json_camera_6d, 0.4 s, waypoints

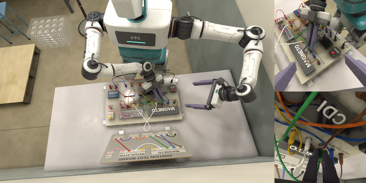R 156 58 984, 44 78 44, 83 -55 14, 10. L 298 16 830, -53 3 85, 41 -86 30, 125. Base. Camera 1017, -9 -36 -93
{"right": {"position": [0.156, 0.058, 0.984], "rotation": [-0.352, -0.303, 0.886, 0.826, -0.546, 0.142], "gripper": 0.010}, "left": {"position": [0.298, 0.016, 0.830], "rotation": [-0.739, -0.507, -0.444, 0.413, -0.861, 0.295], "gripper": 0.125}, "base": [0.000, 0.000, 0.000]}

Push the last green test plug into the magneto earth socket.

{"right": {"position": [0.156, 0.060, 0.990], "rotation": [-0.354, -0.309, 0.883, 0.826, -0.546, 0.140], "gripper": 0.000}, "left": {"position": [0.298, 0.016, 0.830], "rotation": [-0.739, -0.507, -0.445, 0.413, -0.861, 0.295], "gripper": 0.125}, "base": [0.000, 0.000, 0.000]}
